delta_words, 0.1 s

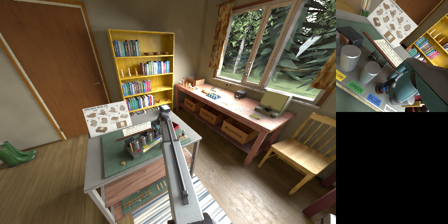R -118 666 788, 0 100 0, -70 0 72, 14, tips 15 32 122, 24 59 122, 6 64 122, -8 28 66, -17 31 57. Base. Camera 798, 0 51 86, 100 0 0

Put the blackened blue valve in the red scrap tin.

R up 7 close 14t506537479i496481493m499481491r500500498l500500500 B500500500
